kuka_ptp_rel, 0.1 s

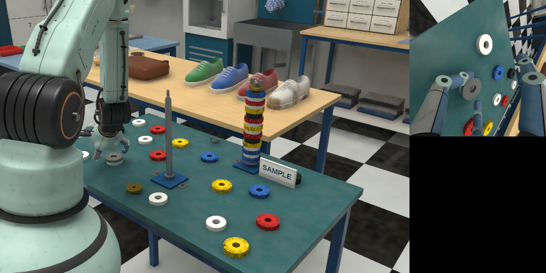R joints -31 43 131 145 39 -143, 327 343 49, 24 62 -74, 82 29 50, 95, tips 0 -16 147, 71 41 147, -60 34 146. Torso joints 279. Base. Camera -340 -626 612, 70 58 -41, 65 -76 2

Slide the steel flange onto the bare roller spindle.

PTP_REL {A1 0.43, A2 0.75, A3 -0.97, A4 -0.65, A5 -0.16, A6 0.30}
GRIP(95.5)
